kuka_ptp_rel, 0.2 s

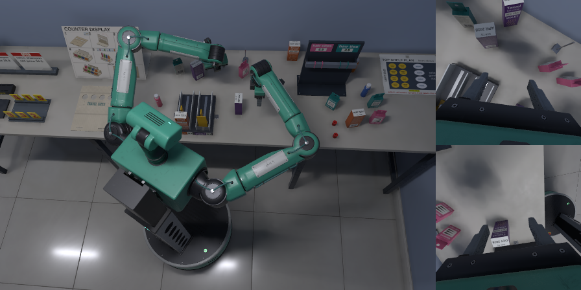R joints 101 34 -87 95 -81 98 -57, 599 -141 221, 0 -1 -100, -87 -49 1, 76. L joints 122 23 -117 97 -83 84 -65, 629 134 223, 25 28 -93, 74 -68 0, 76. Torso joints 604. Base. Camera -192 -544 1658, 30 27 -91, 56 -83 -6

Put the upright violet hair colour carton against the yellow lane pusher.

R: PTP_REL {A1 0.00, A2 -5.21, A3 -0.01, A4 -1.23, A5 0.28, A6 -0.68, A7 3.95}
L: PTP_REL {A1 -0.92, A2 5.76, A3 0.04, A4 -2.57, A5 3.89, A6 0.04, A7 -3.30}
SET_torso({t1 -1.1})
